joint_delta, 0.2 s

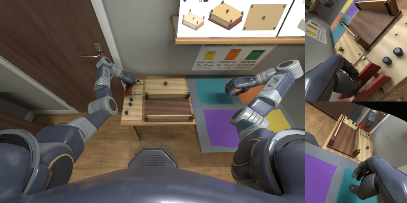R joints 45 54 1 46 34 -115 -109, 469 -472 173, 0 -1 -100, 27 96 0, 15, tips 15 32 124, 21 62 125, 3 62 125, -13 62 122, -27 64 109. L joints 2 52 20 32 22 -87 -115, 611 165 72, 17 0 -99, 10 100 1, 0, tips 16 -39 124, 19 -55 125, 4 -53 125, -13 -51 122, -28 -51 110. Torso joints 661. Base. Head 0 60. Camera 102 -1 725, 50 0 -87, 0 -100 0

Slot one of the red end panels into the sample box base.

Rt500501500i500500500m500500500r500500500l500500500 L489499498570502443537500t503468484i501520491m501508496r502507497 B500500500 E500500
